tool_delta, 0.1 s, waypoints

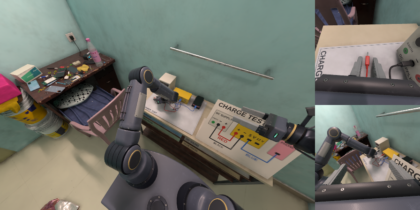R 341 361 233, -65 27 71, 76 30 58, 110. L -13 690 608, -54 65 53, 70 0 72, 26. Base. Camera 1435, 0 79 61, 100 0 0

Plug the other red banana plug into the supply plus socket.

R500501500 L500500500500500500474 B500500500
